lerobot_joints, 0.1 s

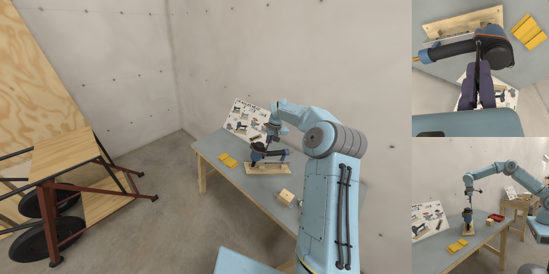R joints 2 46 20 65 -40 85 -28, 684 86 1086, -1 -1 -100, -36 93 0, 4. Torso joints 584. Camera 21 214 1583, 73 27 -63, 34 -94 0
{"j1.pos": 1.7, "j2.pos": 46.4, "j3.pos": 19.6, "j4.pos": 64.9, "j5.pos": -39.9, "j6.pos": 85.1, "j7.pos": -28.3, "grip.pos": 6, "t1.pos": 583.9}

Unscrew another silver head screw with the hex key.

{"j1.pos": 4.1, "j2.pos": 46.8, "j3.pos": 24.6, "j4.pos": 65.8, "j5.pos": -43.5, "j6.pos": 85.2, "j7.pos": -53.1, "grip.pos": 0, "t1.pos": 583.8}
